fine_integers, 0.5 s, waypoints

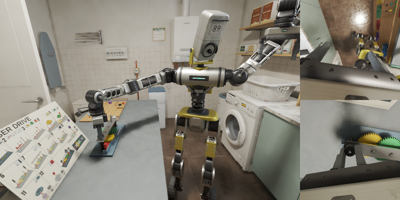R 583 -417 107, 0 0 -100, -72 -70 0, 26. L 229 332 465, 0 0 -100, 0 -100 0, 110. Base. Camera 1071 85 507, -87 -39 -32, -40 92 -3
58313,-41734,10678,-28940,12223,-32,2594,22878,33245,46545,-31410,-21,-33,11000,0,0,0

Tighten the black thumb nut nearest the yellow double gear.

58316,-41732,10670,-18286,25564,-22,0,22876,33242,46546,-31409,-22,-33,11000,-2,3,3
